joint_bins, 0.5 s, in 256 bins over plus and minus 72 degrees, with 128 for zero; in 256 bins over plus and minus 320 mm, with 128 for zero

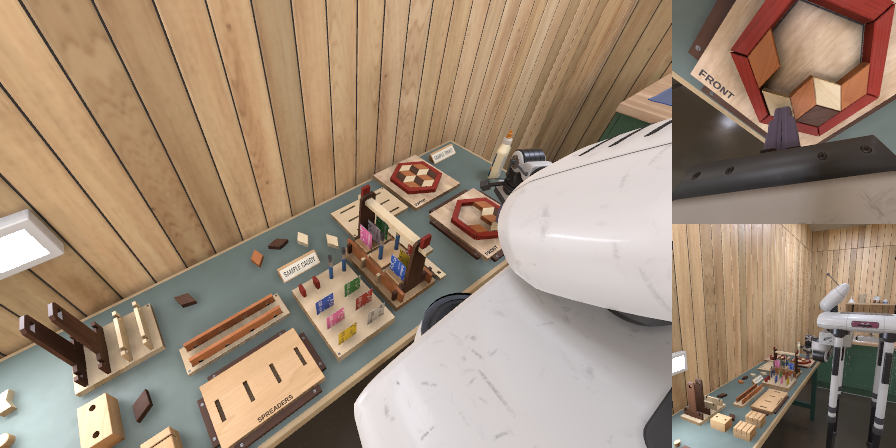R joints 101 91 -94 68 -88 87 -92, 491 -585 60, 0 0 -100, 86 -51 0, 0. Torso joints 670. Base. Camera 185 235 809, 58 -38 -72, -57 -82 -4

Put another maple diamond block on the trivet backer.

105 140 132 112 133 139 142 124 128 128 128 128
